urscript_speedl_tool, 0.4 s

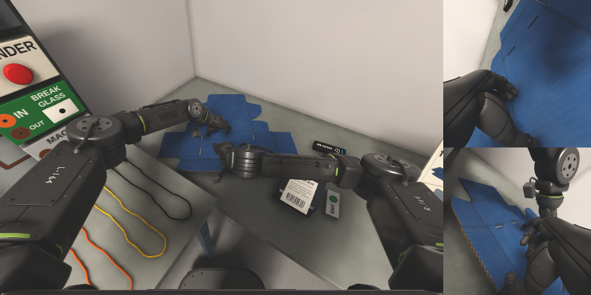R -6 488 352, -9 98 20, -42 -22 88, 28, tips 12 12 90, 13 67 91, 5 37 62, -9 34 56, -18 33 50. L -17 531 527, -3 97 25, -98 2 -18, 66, tips 9 0 104, 15 -79 105, 3 -78 105, -10 -79 102, -24 -80 90. Base. Head 0 50. Camera 545, 0 76 65, 100 0 0

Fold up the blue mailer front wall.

speedl(in_tool([-0.075, -0.066, 0.033, -0.04, -0.06, 0.25]), a=5) # right
rq_move(165) # right
set_thumb([0.000, 0.000, 0.000]) # right
set_index([0.000, 0.000, 0.000]) # right
set_middle([0.000, 0.000, 0.000]) # right
set_ring([0.000, 0.000, 0.000]) # right
set_little([0.000, 0.000, 0.000]) # right
speedl(in_tool([0.000, 0.000, -0.001, 0.00, 0.00, 0.00]), a=5) # left
rq_move(56) # left
set_thumb([0.000, 0.000, 0.000]) # left
set_index([0.000, -0.003, -0.002]) # left
set_middle([0.000, 0.000, 0.000]) # left
set_ring([0.000, 0.000, 0.000]) # left
set_little([0.000, 0.000, 0.000]) # left
set_base([0.000, 0.000, 0.000])
set_head([0.00, 0.00])
